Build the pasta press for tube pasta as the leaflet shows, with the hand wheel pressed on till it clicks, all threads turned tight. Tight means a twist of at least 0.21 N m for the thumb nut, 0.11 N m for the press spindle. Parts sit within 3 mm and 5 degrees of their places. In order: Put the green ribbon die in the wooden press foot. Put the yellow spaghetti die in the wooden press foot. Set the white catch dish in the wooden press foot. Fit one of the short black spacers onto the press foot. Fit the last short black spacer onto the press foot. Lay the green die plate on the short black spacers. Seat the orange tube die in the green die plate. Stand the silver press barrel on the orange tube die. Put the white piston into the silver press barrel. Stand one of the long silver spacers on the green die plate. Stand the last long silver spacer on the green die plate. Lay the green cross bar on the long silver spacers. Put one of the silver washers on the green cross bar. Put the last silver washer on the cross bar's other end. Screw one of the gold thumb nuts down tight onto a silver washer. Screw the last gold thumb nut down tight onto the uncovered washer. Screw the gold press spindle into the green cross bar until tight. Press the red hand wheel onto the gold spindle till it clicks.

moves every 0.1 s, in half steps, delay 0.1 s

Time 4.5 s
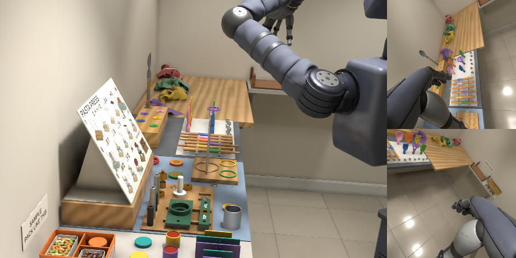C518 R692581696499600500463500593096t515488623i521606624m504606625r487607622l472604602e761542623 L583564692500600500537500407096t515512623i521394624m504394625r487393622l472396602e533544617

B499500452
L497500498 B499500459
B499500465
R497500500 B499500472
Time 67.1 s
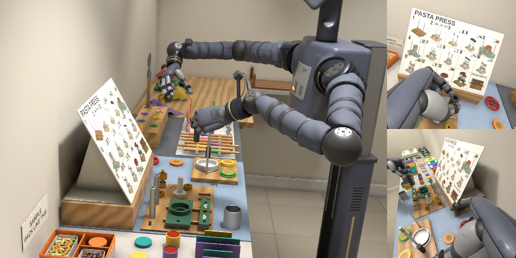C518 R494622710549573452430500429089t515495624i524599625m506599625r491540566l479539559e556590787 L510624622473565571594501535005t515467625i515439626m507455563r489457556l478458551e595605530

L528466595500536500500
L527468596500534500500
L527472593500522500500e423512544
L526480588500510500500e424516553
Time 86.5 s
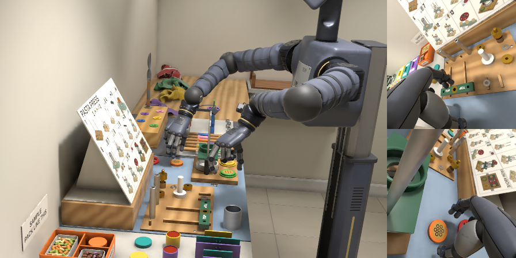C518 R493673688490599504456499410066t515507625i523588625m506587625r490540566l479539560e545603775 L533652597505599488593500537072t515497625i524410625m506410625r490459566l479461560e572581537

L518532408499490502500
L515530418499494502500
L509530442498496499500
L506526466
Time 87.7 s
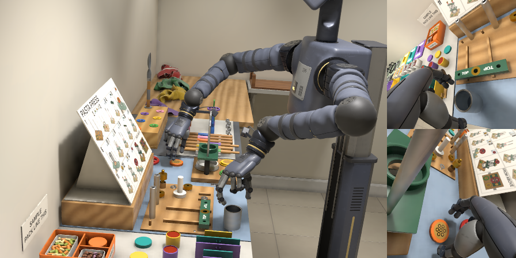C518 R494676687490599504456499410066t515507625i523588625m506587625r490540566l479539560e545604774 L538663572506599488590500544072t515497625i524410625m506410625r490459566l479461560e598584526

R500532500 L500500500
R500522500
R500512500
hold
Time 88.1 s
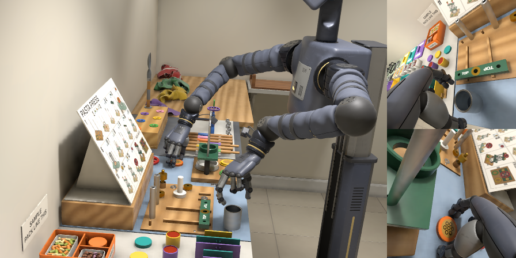C518 R493683687490599504456499410066t515506625i523587625m506587625r490540566l479539560e545607773 L538663572506599488590500544072t515497625i524410625m506410625r490459566l479461560e598584526

hold
R502506501500500497500
Ri501500500
hold
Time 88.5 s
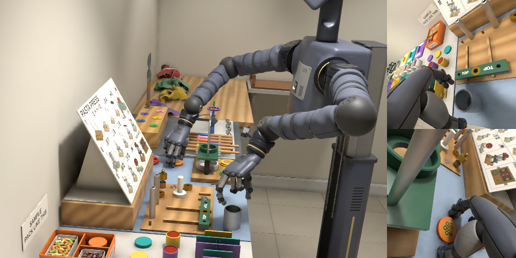C518 R494683687490599504456499410066t515506625i523587625m506587625r490540566l479539560e544607773 L538663572506599488590500544072t515497625i524410625m506410625r490459566l479461560e598585526

Rt500504500i501496500m500496500
Ri500495500m500495500
Ri500494500m500495500
Rt500504500i500494500m500495500
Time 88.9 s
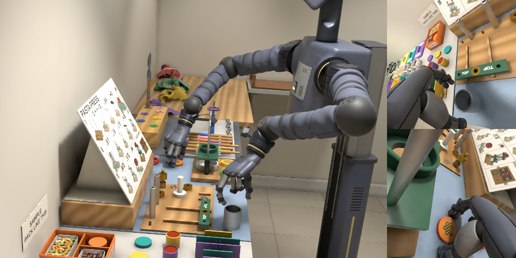C518 R494683687490599503456499410063t515507625i524586625m506584625r490540566l479539560e544607773 L538663572506599488590500544072t515497625i524410625m506410625r490459566l479461560e598585526

Rt501504500m500495500
R500506503t501504500i500495500m500495500
Rt501505500i500495500m500495500
Ri500495500m500495500
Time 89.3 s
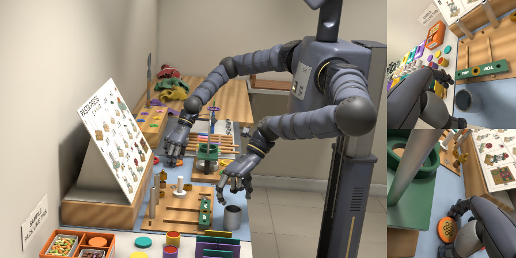C518 R494683687490599503456499410056t515509624i524582625m506578625r490540566l479539560e544607773 L538663572506599488590500544072t515497625i524410625m506410625r490459566l479461560e598585526

Rt500505500i500495500m500495500
Rt500505500i500495500m500495500
Rt500501500i500495500m501500500
Ri500495500m500501500
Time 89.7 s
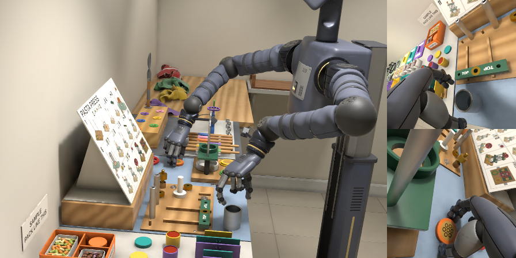C518 R493683687490599503456499410050t515511624i524579625m506573625r490540566l479539560e544607773 L538663572506599488590500544072t515497625i524410625m506410625r490459566l479461560e598585526

Ri500495500
Ri500495500
Ri500495500
Ri500495500
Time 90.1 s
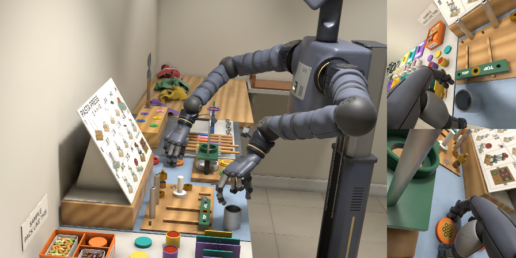C518 R493683687490599503456498410049t515511624i524576625m506575626r490540566l479539560e544607773 L538663572506599488590500544072t515497625i524410625m506410625r490459566l479461560e598585526

Ri500495500
Ri500494500
hold
R502508504503500500500t500504500i499498500m500498500
Rt501509500i499496499m500496499r500500498l500501498
Rt501513499i499494499m500494499r500500497l501500497
R502504504i499493498m500494498r500500497l501500497
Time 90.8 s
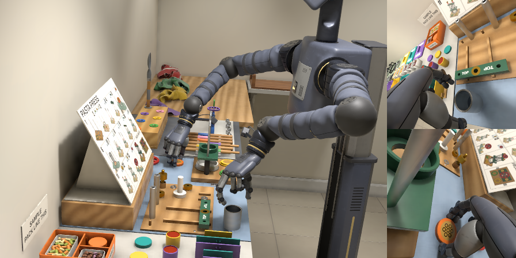C518 R493683687490599503456498410047t515512625i524575626m506574626r490540566l479539559e545607773 L538663572506599488590500544072t515497625i524410625m506410625r490459566l479461560e598584526

R500488503t501513498i499491498m500494498r500500497l501501497e496484502
R500466503m500493498r500500497l501500497
R502432497i500493499r500500497l500500498
R509412492t500513499m500494499r500500497l500500498
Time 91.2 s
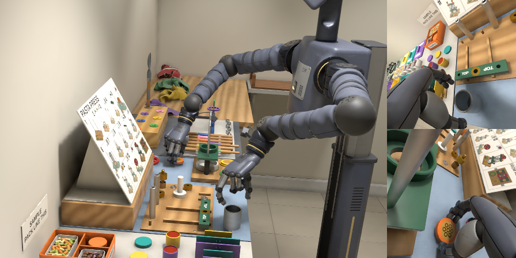C518 R493679687490599504456499410046t515513624i524574625m506573625r490540562l479540555e544605774 L538663572506599488590500544072t515497625i524410625m506410625r490459566l479461560e598584526

R515408481500508500500
R525418471500520500500i499493499r500501497l500501498
R534432463501528498500
R537446458501534498500
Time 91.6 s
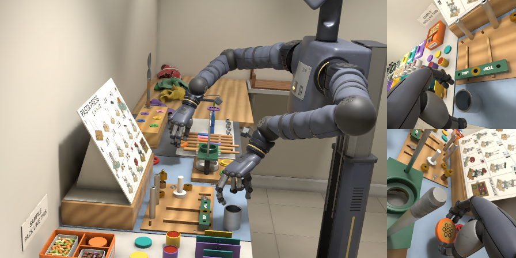C518 R497661684490599504450499414045t515513624i524573625m506573625r490540558l479540553e544599775 L538663572506599488590500544072t515497625i524410625m506410625r490459566l479461560e598584526

R544458456500536500500r500501499l500501499
R552468455500536500500
R560478458500538500500
R564488466500538500500r499501499l500501499e466518446
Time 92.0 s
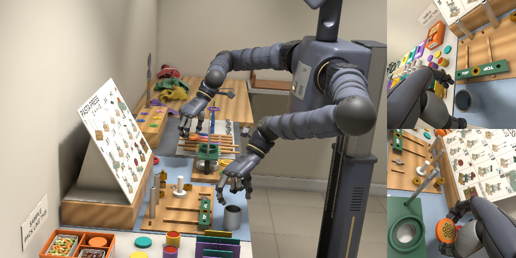C518 R507651674492599507429499430045t515513624i524573625m506573625r490542557l478541552e539601769 L538663572506599488590500544072t515497625i524410625m506410625r490459566l479461560e598584526

R564504486500534500500
R555516504500530500500
R534526511500522500500
R514528511501512498500
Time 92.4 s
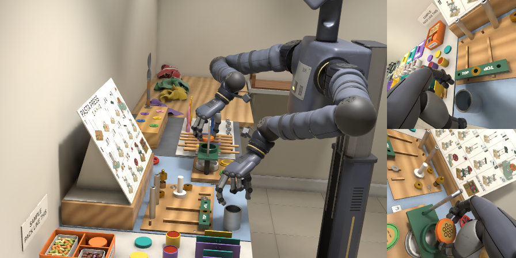C518 R520651671494599508413499451045t515513624i524573625m506573625r490542556l478542551e534606760 L538663572506599488590500544072t515497625i524410625m506410625r490459566l479461560e598584526

R504518505
R500506500
hold
hold
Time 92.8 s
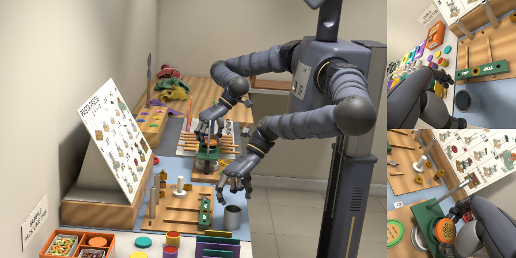C518 R522655672495599509410499456045t515513624i524573625m506573625r489542556l478542551e535609759 L538663572506599488590500544072t515497625i524410625m506410625r490459566l479461560e598584526

R497500498502500504500
R494502495504500505500
R495508496
R497510500
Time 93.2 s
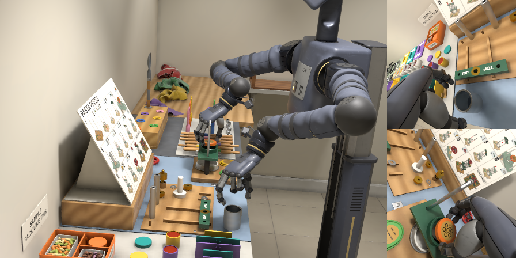C518 R521655671493599510410498456045t515513624i524573625m506573625r489542556l478542551e534610758 L538663573506599488590500544072t515497625i524410625m506410625r490459566l479461560e598584526

R500512500
R502512501
hold
hold
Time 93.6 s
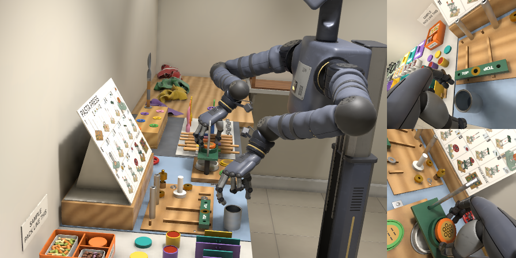C518 R521658671493599511410498456045t515513624i524573625m506573625r489542556l478542551e535611758 L538663572506599488590500544072t515497625i524410625m506410625r490459566l479461560e598584526

Rt501510499i499495499m500496498r500501500
R500500500t500503500i500498500m500498500r500501500
Rt500499500i500501500m500501500r500499500
R500496500t500498500i500502500m500502500r500499500
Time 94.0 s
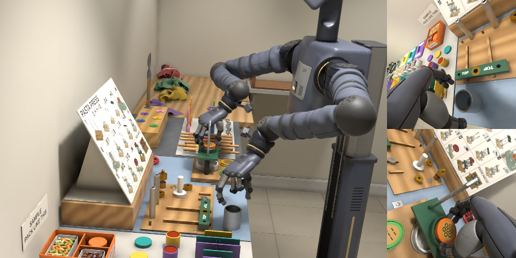C518 R521658671493599510410498456046t515512624i524574625m506573625r490543556l478542551e535611758 L538663572506599488590500544072t515497625i524410625m506410625r490459566l479461560e598584526

R500482500t500497500i500504500m500504500
R500464500498498499500t500495500i500508500m500508500r500500501l500499501
R497442500491496496500i500509500m500510500r500498503l501497503e498464519
R492424501482492491500t500499500r500499506l501498506e506452538
